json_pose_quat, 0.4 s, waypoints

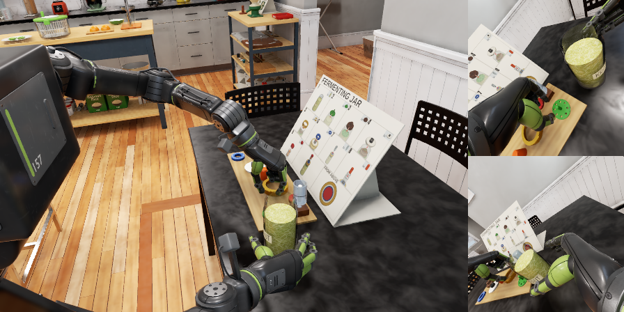R 506 -43 102, 17 95 -27, 98 -17 -1, 96, tips 15 -9 124, 21 102 125, 4 103 125, -13 103 122, -28 101 104. L 525 158 86, -1 0 -100, -93 36 0, 16, tips 15 -25 124, 15 -68 125, 6 -44 74, -10 -41 66, -22 -39 60. Base. Camera 390 -559 610, 6 87 -50, 99 -10 -7
{"right": {"position": [0.506, -0.043, 0.102], "rotation": [0.389, -0.612, -0.511, -0.461], "gripper": 0.096, "thumb": [0.015, -0.009, 0.124], "index": [0.021, 0.102, 0.125], "middle": [0.004, 0.103, 0.125], "ring": [-0.013, 0.103, 0.122], "little": [-0.028, 0.101, 0.104]}, "left": {"position": [0.525, 0.158, 0.086], "rotation": [0.004, 0.566, -0.825, 0.000], "gripper": 0.016, "thumb": [0.015, -0.025, 0.124], "index": [0.015, -0.068, 0.125], "middle": [0.006, -0.044, 0.074], "ring": [-0.010, -0.041, 0.066], "little": [-0.022, -0.039, 0.060]}, "base": [0.000, 0.000, 0.000]}

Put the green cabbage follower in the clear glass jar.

{"right": {"middle": [0.004, 0.102, 0.125]}, "left": {"position": [0.529, 0.151, 0.070], "rotation": [0.003, 0.566, -0.824, 0.000], "gripper": 0.015, "ring": [-0.010, -0.041, 0.067], "little": [-0.021, -0.039, 0.060]}}
